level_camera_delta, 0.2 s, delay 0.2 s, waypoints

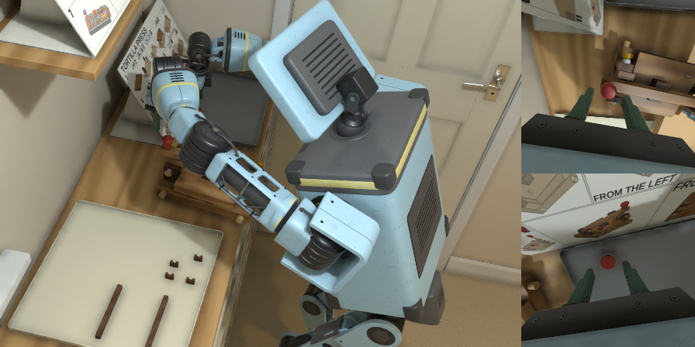R -69 1311 1616, 1 100 1, 16 -1 99, 50. L -138 1209 1348, -1 100 -1, 94 0 -33, 51. Base. Camera 1380, 7 71 70, 99 -10 0

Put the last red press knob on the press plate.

R499504500500501500500 L500503500501500500500 B500500500
